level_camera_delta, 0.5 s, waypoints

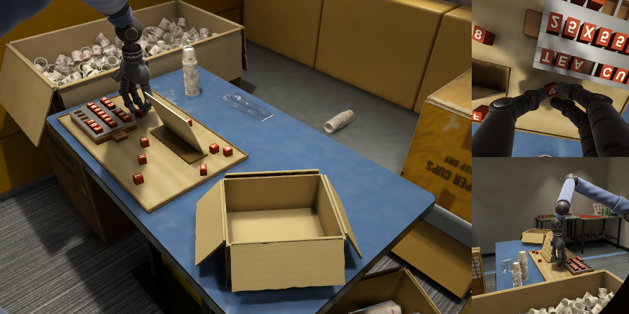R -314 691 1134, -2 100 1, -78 -2 62, 10, tips 0 -17 176, 15 21 178, -15 11 176. Base. Camera 1492, 0 62 78, 100 0 0

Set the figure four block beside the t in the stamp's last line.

R430460480498432502490t500507498i500490497m500500500 B500500500
